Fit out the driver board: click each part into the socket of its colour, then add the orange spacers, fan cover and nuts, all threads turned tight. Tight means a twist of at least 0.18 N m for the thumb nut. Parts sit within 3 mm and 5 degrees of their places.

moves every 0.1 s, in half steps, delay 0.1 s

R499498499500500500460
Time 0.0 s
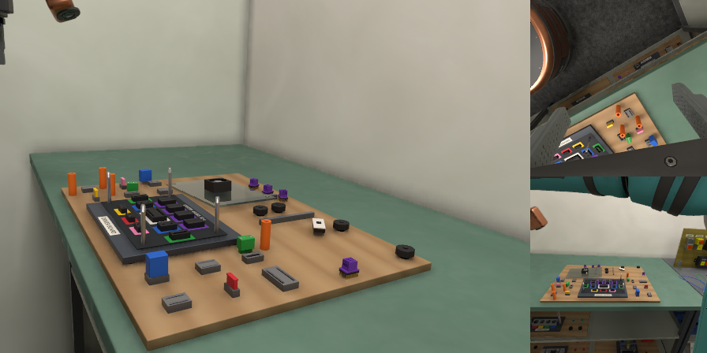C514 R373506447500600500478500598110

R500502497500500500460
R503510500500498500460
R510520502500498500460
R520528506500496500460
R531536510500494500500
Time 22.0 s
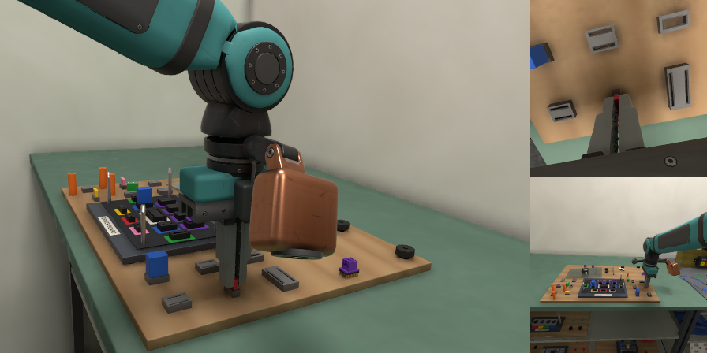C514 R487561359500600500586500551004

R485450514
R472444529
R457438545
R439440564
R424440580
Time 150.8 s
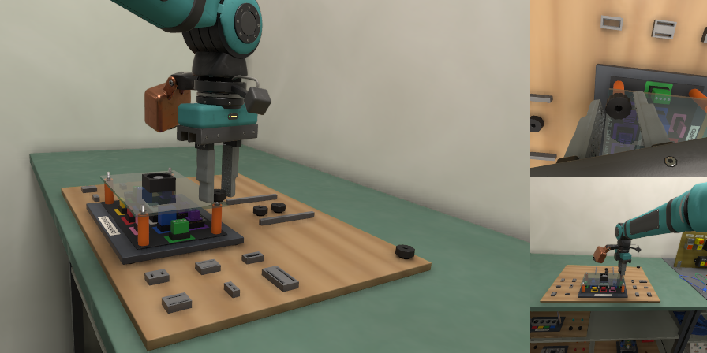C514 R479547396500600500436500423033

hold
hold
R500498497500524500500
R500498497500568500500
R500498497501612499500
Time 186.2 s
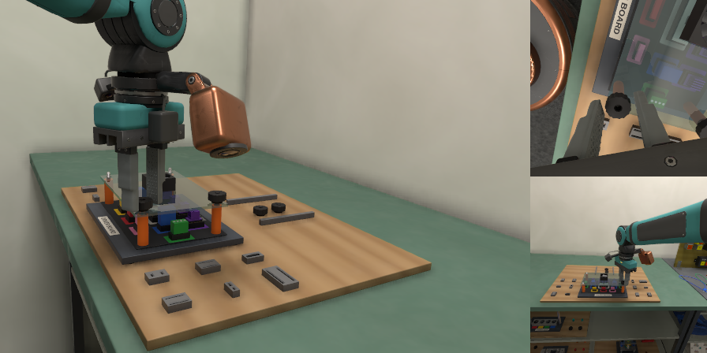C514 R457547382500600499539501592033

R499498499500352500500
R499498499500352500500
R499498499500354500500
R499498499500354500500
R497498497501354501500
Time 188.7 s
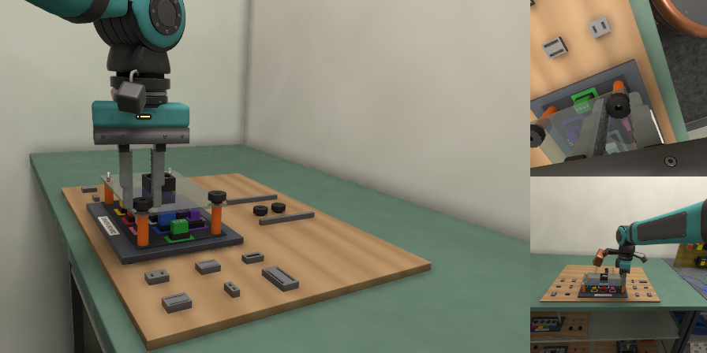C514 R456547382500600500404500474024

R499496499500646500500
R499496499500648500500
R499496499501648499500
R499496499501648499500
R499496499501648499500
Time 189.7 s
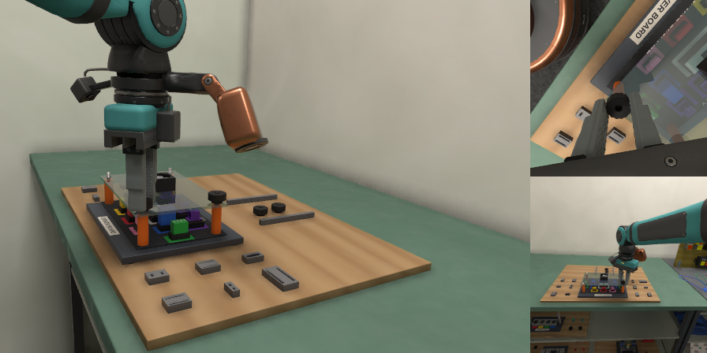C514 R456547382500600500521500598024

R499496499500648500500
R499496499500648500500
R499496499500648500500
R499496499500648500500
R499496499500648500500
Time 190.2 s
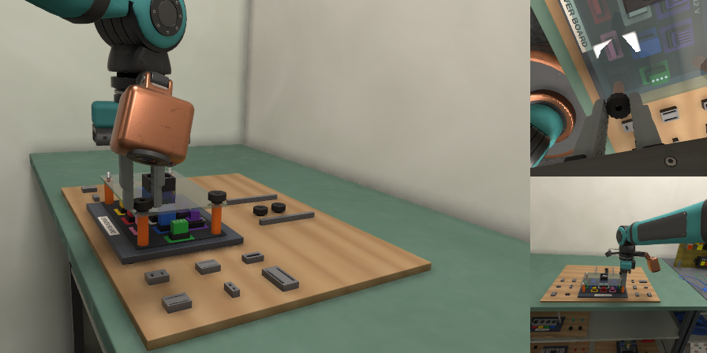C514 R456547382500600500594500533024

R499496499500640500500
R499496499500602500500
hold
hold
hold
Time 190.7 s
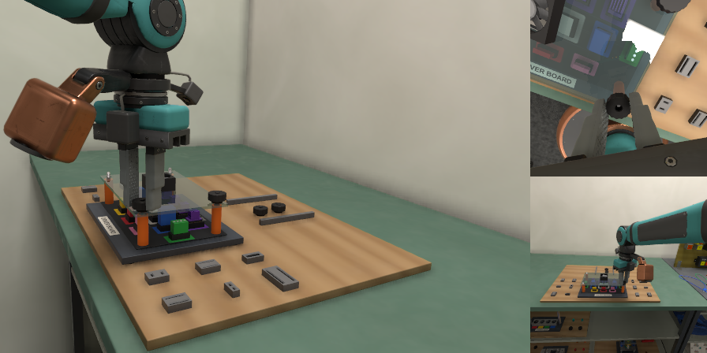C514 R456547382500600500591500460024

hold
hold
R499496499500500500510
R499496499500500500509
hold
hold
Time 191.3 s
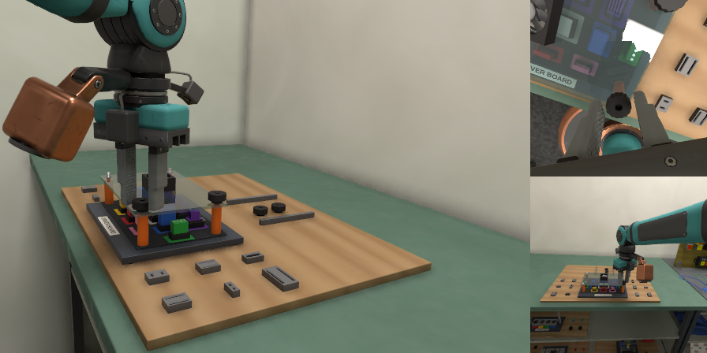C514 R456547382500600500591500459033

R499498499500476500500
R499498499500432500500
R499498499500390500500
R499498499499364499500
R499498499499356499500
R499498499501352499500
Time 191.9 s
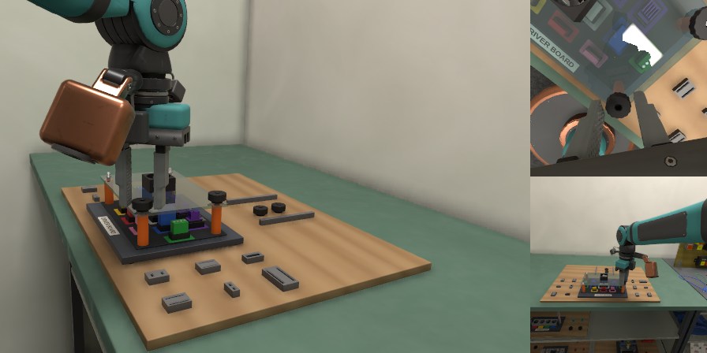C514 R457547382499600500600501505033

R499498499500352500500
R499498499501352499500
R499498499501352499500
R499498499501352499500
R497498497500352500500
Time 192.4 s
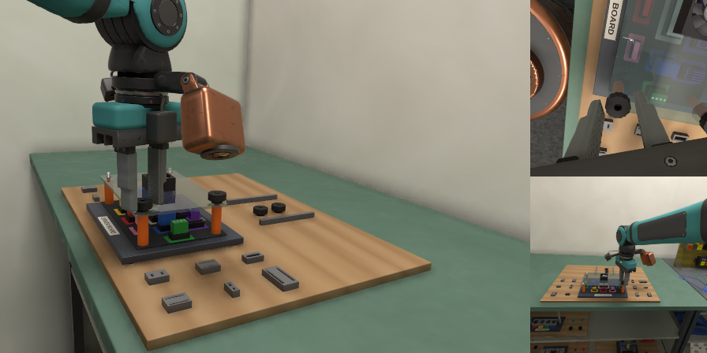C514 R457547382500600500548500588033

R499498499500352500500
R499498499500352500500
R499498499501354499500
R499496499501354499500
R499496499501354499500
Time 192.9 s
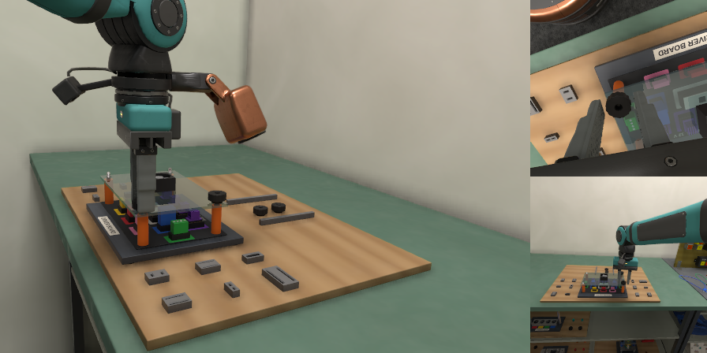C514 R457547382500600499449500586033

R499498499500352500500
R499498499500352500500
R499498499500352500500
R499498499501352501500
R499498499500352500500
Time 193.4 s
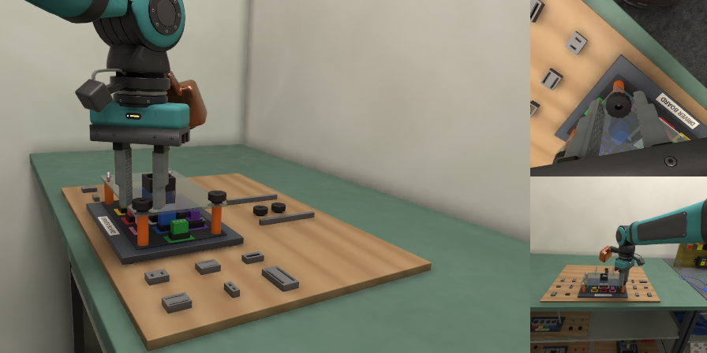C514 R457547382501600500400501501033

R499498499499352501500
R499498499500378500500
R499498499499420501500
hold
hold
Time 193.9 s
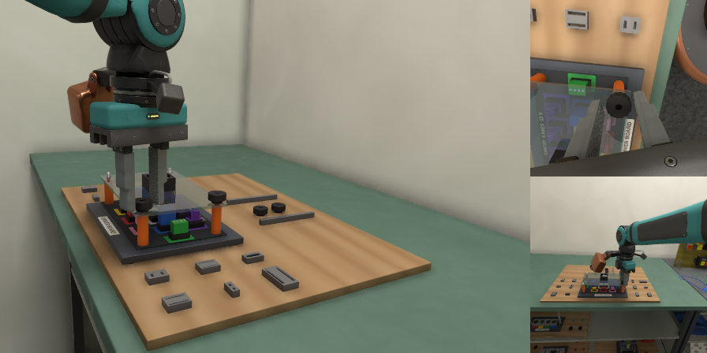C514 R457547382500600500438500421033

R499498499500500500481
hold
hold
hold
R499498499500524500500
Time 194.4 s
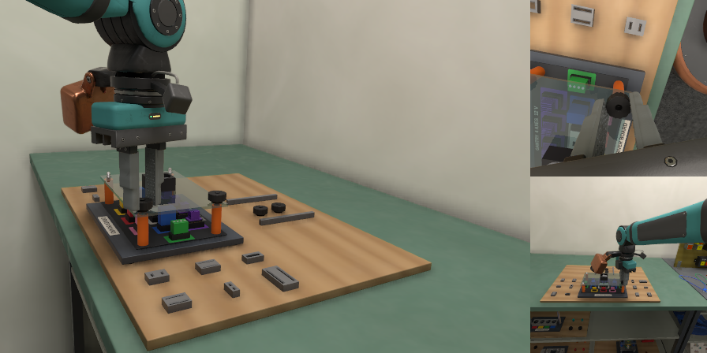C514 R457547382500600500442500419025

R499498499500566500500
R499498499501610499500
R499498499501636499500
R499498499501644499500
R499498499501646499500
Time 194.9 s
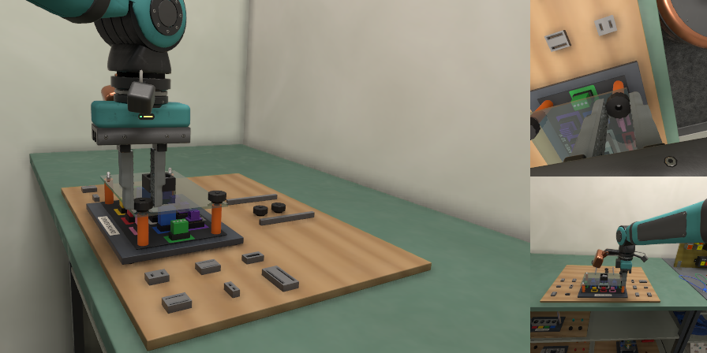C514 R457547382500600500407500463025

R499498499501646499500
R499498499501646499500
R499496499500646500500
R499496499500646500500
R499496499500646500500
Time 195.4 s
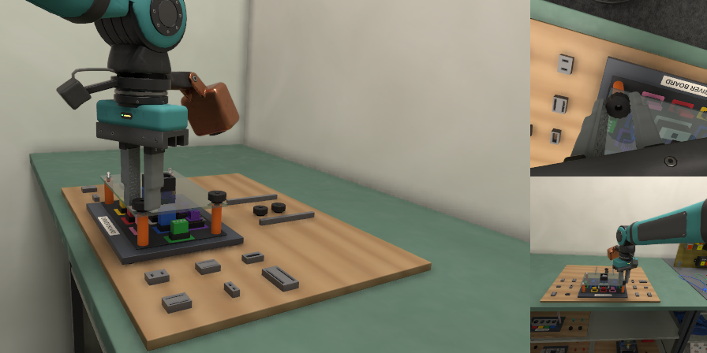C514 R456547382500600500420500559025

R499496499500646500500
R499496499500646500500
R499496499500646500500
R499496499500648500500
R499496499500648500500
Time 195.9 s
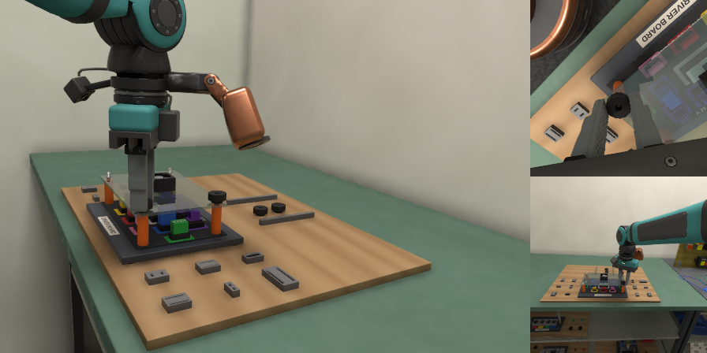C514 R456547382500600500508500600025

R499496499500648500500
R499496499500646500500
R499496499500646500500
R499496499500646500500
R499496499500634500500
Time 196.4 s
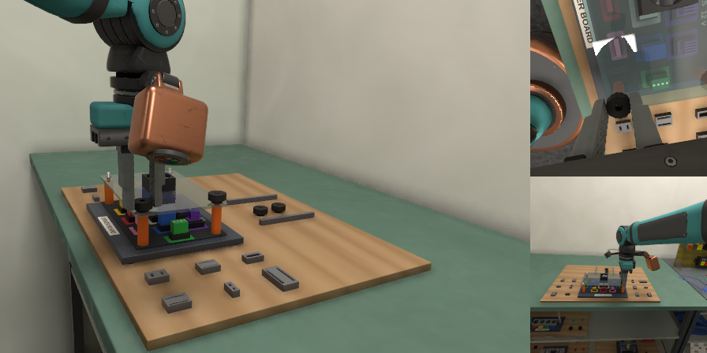C514 R456547382500600500589500545025

R499496499500612500500
R499496499500580500500
R499496499500546500500
hold
hold
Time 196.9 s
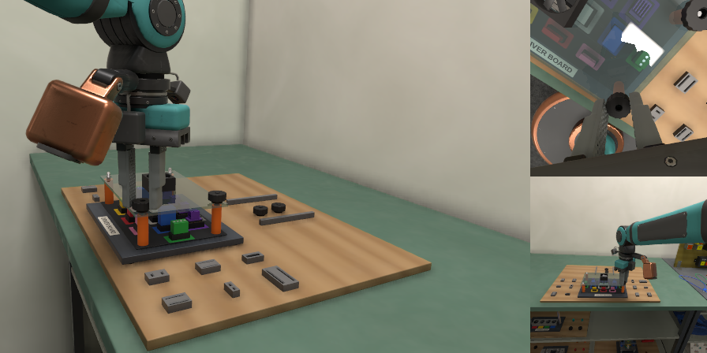C514 R456547382500600500599500483025

hold
hold
R499496499500502500511
hold
hold
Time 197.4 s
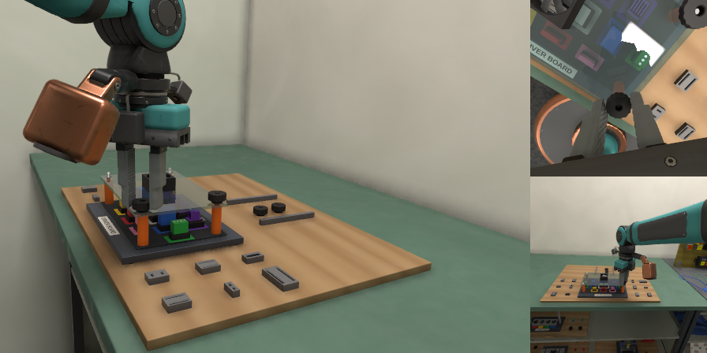C514 R456547382500600500598500482035

hold
R499490499
R499476499
R501464501500494500500
R507460507500484500500
R516464520500460500504
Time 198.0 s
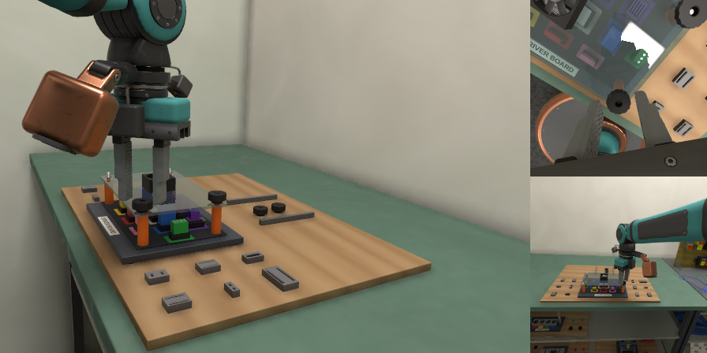C514 R457544382500600500598500482036

R531470537500434500500
R546476556500404500500
R562484576500382500500
R574492592500366500500
R582500604501358499500
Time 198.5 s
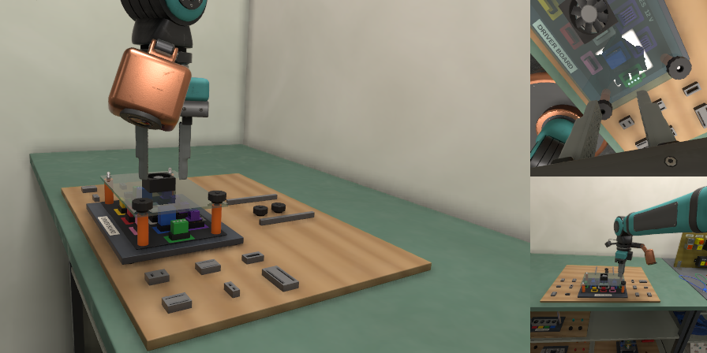C514 R463539390500600500596500528040

R587510610501356499500
R592520611501356499500
R590534610501356499500
R588548607501356499500
R578560597501362499500
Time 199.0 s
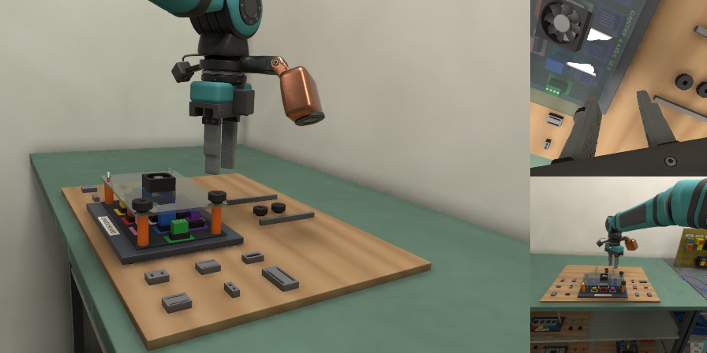C514 R481541412499600499529501596040

R567568582501372499500
R551568562503396500500
R535562541503424500500
R520546525503452500500
R508526512
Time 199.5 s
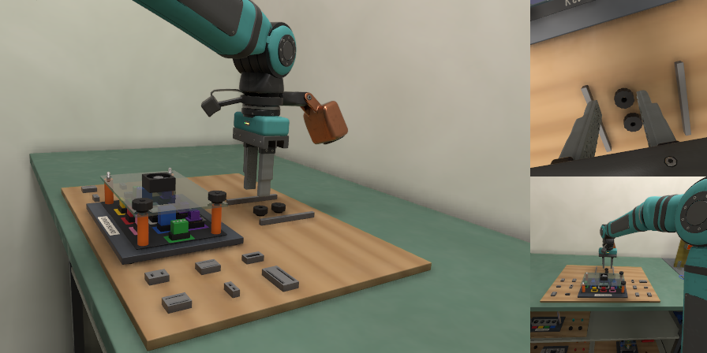C514 R494555428499600499449500586040

hold
hold
hold
R500506497
R500514497
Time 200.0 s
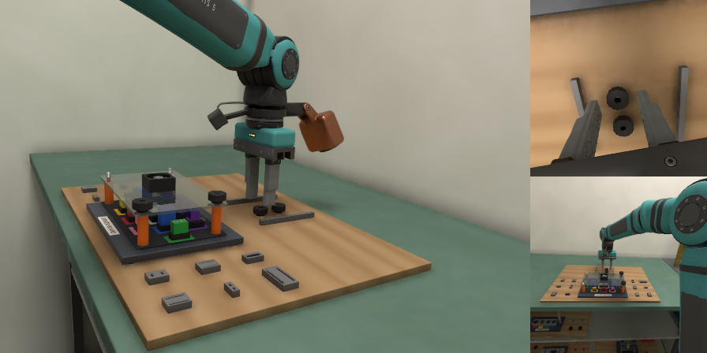C514 R495558430500600500440500580040

R502522496
R500524497
R500518497
R499512499
hold
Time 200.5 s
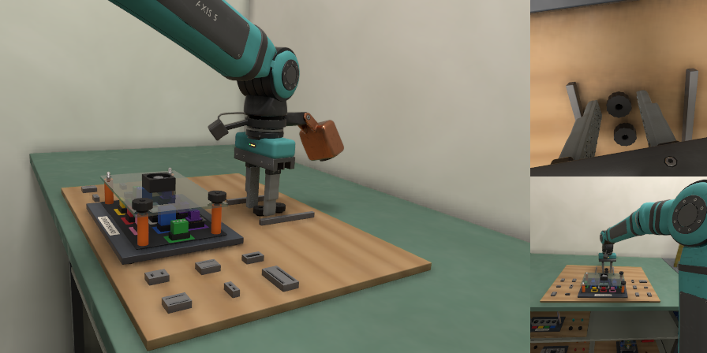C514 R496563430500600500440500580040

hold
hold
R500498497500500500474
hold
hold
hold
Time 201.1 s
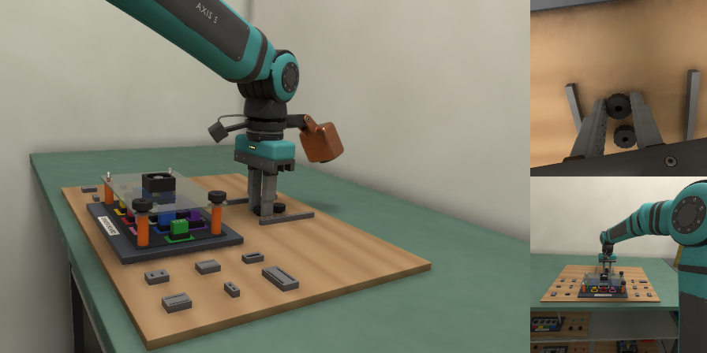C514 R496563430500600500440500580025

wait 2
R499486499
R497474500501498499500
R492458500501492499500
R483448502501482499500
R467442503500462500500
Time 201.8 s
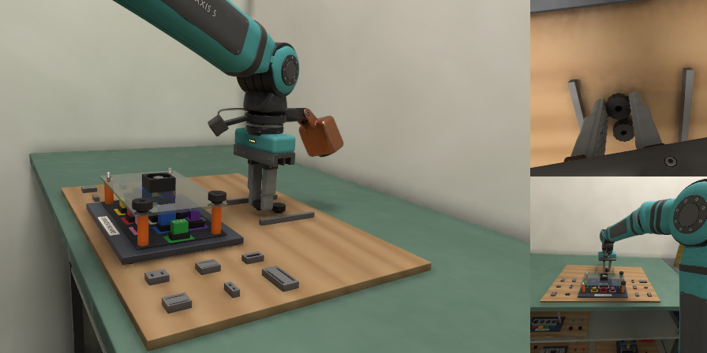C514 R495560430500600500438500579024

R450438508500440500500
R427436513500412500500
R409438516500390500500
R389444521500372500500
R376452522500364500500
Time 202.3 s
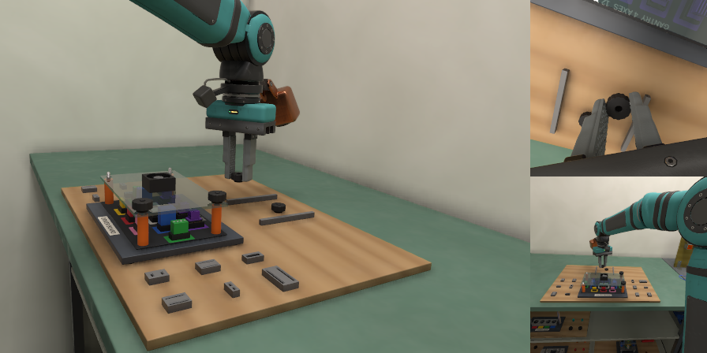C514 R483548432501600500407500538024

R376466522499364501500
R383476521499368501500
R402490517500384503500
R420500514500404503500
R443506509501430501500
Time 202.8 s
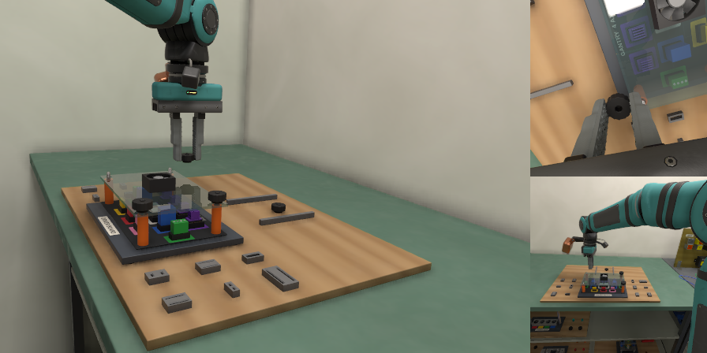C514 R461542437501600500413501451024

R462508505500454500500
R479506503500474500500
hold
hold
hold
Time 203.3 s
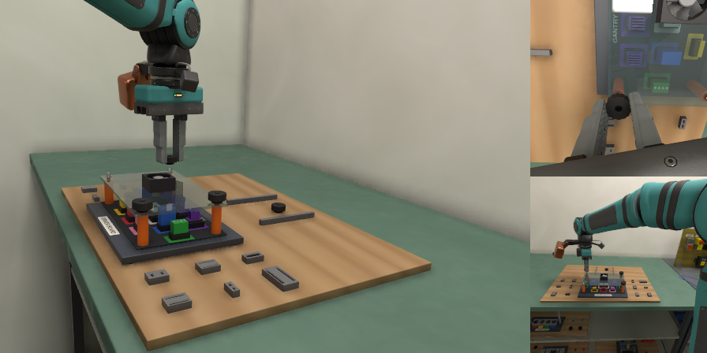C514 R454544438500600500430500429024

hold
R499500496
R499506496
R500510497
R500512497
R500512497
R499510499
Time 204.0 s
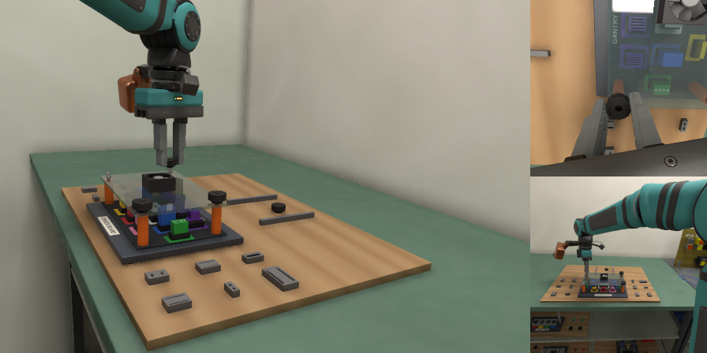C514 R455546438500600500430500429024

R497506497
hold
hold
R499500499500546500500
R499500499500592500500
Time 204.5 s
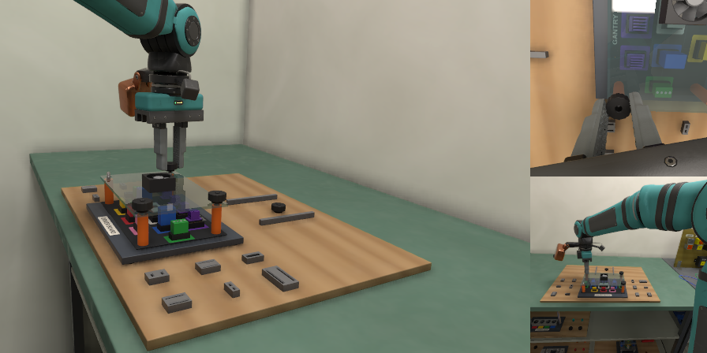C514 R455547438500600500430500429024

R499500499500632500500
R499500499500646500500
R499500499500648500500
R499500499500650500500
R499500499501650499500
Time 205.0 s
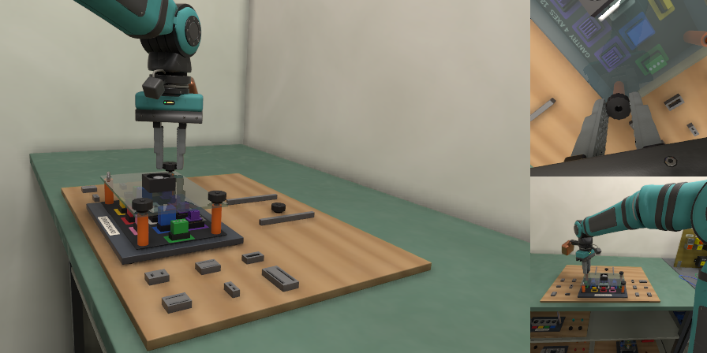C514 R455547438500600500400500499024

R499500499501650499500
R499500499501650499500
R499500499500650500500
R499500499500650500500
R499500499500650500500
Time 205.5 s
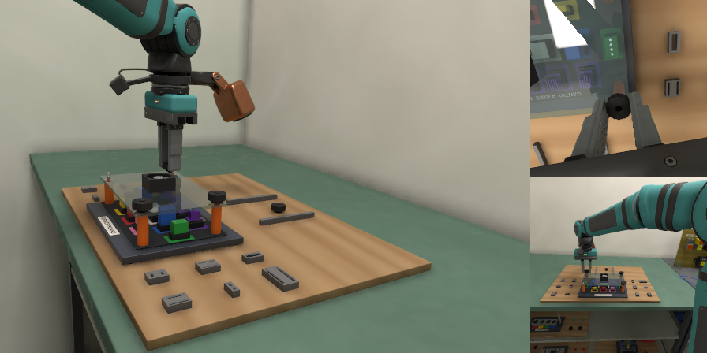C514 R454547438500600500448500585024

R499500499500650500500
R499498499500650500500
R499498499500650500500
R500498497500650500500
R500498497500650500500
